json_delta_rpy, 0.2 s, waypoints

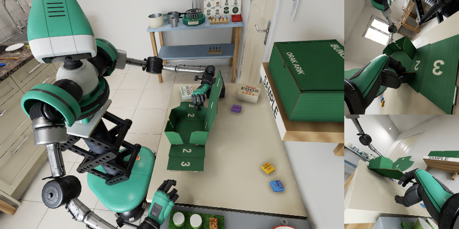R 524 -321 60, 25 77 -59, 19 56 81, 35, tips 15 22 125, 24 72 126, 6 72 125, -10 40 66, -22 39 59. L 584 167 49, 15 -54 -83, 62 70 -35, 0, tips 15 -39 123, 25 -51 124, 7 -50 125, -10 -43 56, -22 -42 51. Base. Camera 681 -636 784, -23 69 -69, 97 20 -11

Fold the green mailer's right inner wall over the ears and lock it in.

{"right": {"position": {"x": 0.8, "y": 0.7, "z": -1.0}, "rotation": {"roll": 0.0, "pitch": 0.1, "yaw": 0.0}, "thumb": {"thumb_x": -0.1, "thumb_y": 0.0, "thumb_z": 0.0}, "index": {"index_x": 0.0, "index_y": -0.2, "index_z": 0.0}, "middle": {"middle_x": 0.0, "middle_y": 0.7, "middle_z": 0.4}, "little": {"little_x": 0.2, "little_y": 0.5, "little_z": -0.2}}, "left": {"position": {"x": -0.6, "y": 0.1, "z": -5.6}, "rotation": {"roll": 0.3, "pitch": 0.4, "yaw": 0.0}, "thumb": {"thumb_x": 4.7, "thumb_y": -31.2, "thumb_z": -16.1}, "index": {"index_x": -5.0, "index_y": 13.4, "index_z": -6.7}, "middle": {"middle_x": -1.7, "middle_y": 14.3, "middle_z": -7.7}, "ring": {"ring_x": -0.1, "ring_y": -0.2, "ring_z": -0.2}, "little": {"little_x": 0.6, "little_y": 0.4, "little_z": 0.4}}}
